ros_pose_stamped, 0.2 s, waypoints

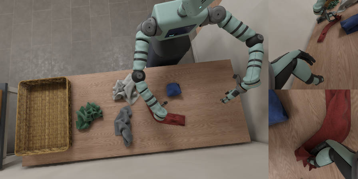R 521 -274 32, -83 -25 -50, 48 15 -86, 2, tips 14 33 104, 18 47 105, 3 48 105. L 608 226 150, 0 0 -100, -64 77 0, 46, tips 13 -10 105, 18 -69 106, 3 -69 106. Base. Camera 620 -420 1186, -19 3 -98, 22 98 -1
right_pose: {position: {x: 0.5211, y: -0.2736, z: 0.0316}, orientation: {x: -0.517, y: -0.696, z: 0.401, w: 0.297}}
right_gripper: {position: 0.0015}
right_thumb: {thumb_x: 0.0136, thumb_y: 0.0331, thumb_z: 0.1041}
right_index: {index_x: 0.0178, index_y: 0.0469, index_z: 0.1050}
right_middle: {middle_x: 0.0032, middle_y: 0.0476, middle_z: 0.1046}
left_pose: {position: {x: 0.6085, y: 0.2263, z: 0.1504}, orientation: {x: 0.341, y: -0.940, z: 0.000, w: 0.000}}
left_gripper: {position: 0.0456}
left_thumb: {thumb_x: 0.0128, thumb_y: -0.0104, thumb_z: 0.1047}
left_index: {index_x: 0.0179, index_y: -0.0685, index_z: 0.1056}
left_middle: {middle_x: 0.0034, middle_y: -0.0687, middle_z: 0.1055}
base: {forward: 0.0000, left: 0.0000, turn_left: 0.000}

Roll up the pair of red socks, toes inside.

right_pose: {position: {x: 0.5211, y: -0.2739, z: 0.0332}, orientation: {x: -0.519, y: -0.698, z: 0.397, w: 0.293}}
right_gripper: {position: 0.0095}
right_thumb: {thumb_x: 0.0126, thumb_y: 0.0266, thumb_z: 0.1045}
right_index: {index_x: 0.0179, index_y: 0.0516, index_z: 0.1055}
right_middle: {middle_x: 0.0032, middle_y: 0.0522, middle_z: 0.1051}
left_pose: {position: {x: 0.6085, y: 0.2262, z: 0.1504}, orientation: {x: 0.341, y: -0.940, z: 0.000, w: 0.000}}
left_gripper: {position: 0.0458}
left_thumb: {thumb_x: 0.0126, thumb_y: -0.0100, thumb_z: 0.1042}
left_index: {index_x: 0.0178, index_y: -0.0687, index_z: 0.1056}
left_middle: {middle_x: 0.0034, middle_y: -0.0688, middle_z: 0.1055}
